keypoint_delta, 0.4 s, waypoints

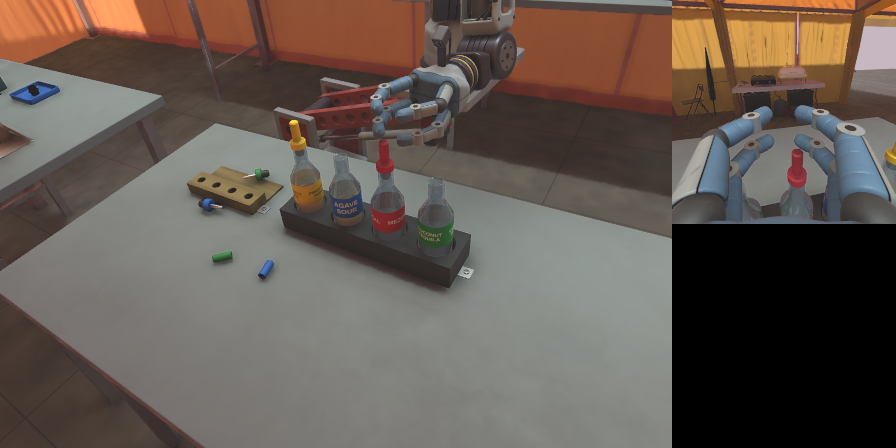R 38 327 577, -69 0 -72, -72 0 69, 24, tips 18 -20 147, 18 20 147, -18 20 147, -18 -20 147. Base. Camera 582, -9 66 75, 99 13 0

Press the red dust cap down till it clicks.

R501511499499498501505498495t500500500i500500500m500500500r500500500 B500500500
